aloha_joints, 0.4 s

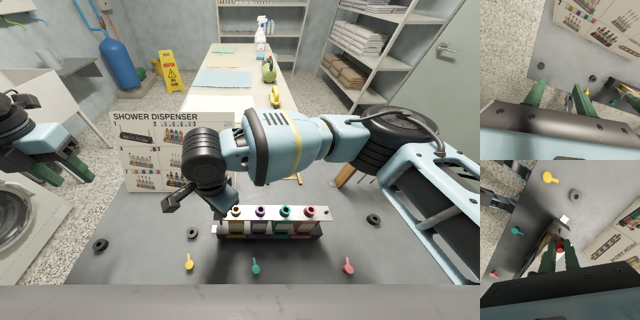R joints 113 4 -92 105 87 -89 -39, 367 58 933, 1 -1 -100, 65 76 0, 16. L joints 127 76 -84 124 -77 102 -122, 381 357 1055, 1 -1 -100, 15 -99 1, 52. Torso joints 426. Base. Head 0 48. Camera 182 0 1333, 67 0 -74, 0 -100 0
[2.222, 1.323, -1.472, 2.165, -1.348, 1.788, -2.121, 0.47, 1.969, 0.077, -1.598, 1.831, 1.526, -1.560, -0.682, 0.15, 0.426, 0.000, 0.000, 0.000, -0.001, 0.838]

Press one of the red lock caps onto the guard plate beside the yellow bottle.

[2.221, 1.323, -1.473, 2.162, -1.349, 1.787, -2.123, 0.47, 1.949, 0.076, -1.616, 1.827, 1.502, -1.546, -0.684, 0.00, 0.426, 0.000, 0.000, 0.000, -0.001, 0.837]
